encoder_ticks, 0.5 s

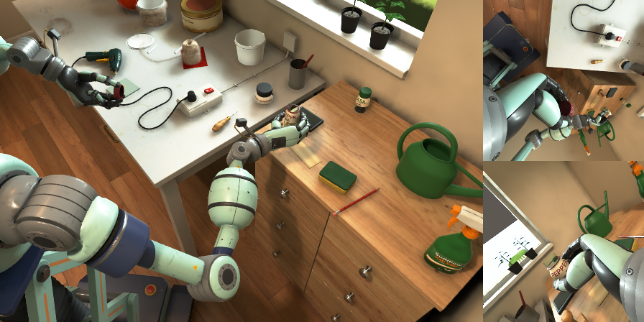R joints -3 40 9 101 -32 -51 149, 557 -611 966, 96 -19 -20, -17 -98 11, 38, tips 15 19 124, 21 72 125, 4 71 125, -13 69 121. L joints 93 25 -90 107 101 -42 168, 473 -148 1099, 0 -100 -8, -1 -8 100, 29, tips 15 -24 124, 24 -69 125, 6 -69 125, -10 -43 55. Torso joints 416. Camera -203 -570 1708, 61 9 -78, 12 -99 -3
2018,2506,2150,3199,1679,1468,3742,38,15,19,124,21,72,125,4,71,125,-13,69,121,3109,2329,1019,3260,3193,1566,3958,29,15,-24,124,24,-69,125,6,-69,125,-10,-43,55,416

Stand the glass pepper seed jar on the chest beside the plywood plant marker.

2220,2440,2107,2877,1469,1458,3880,23,16,40,119,21,60,123,4,64,123,-13,67,121,3110,2330,1020,3261,3194,1565,3958,14,17,-43,119,22,-59,123,6,-59,122,-10,-43,56,415
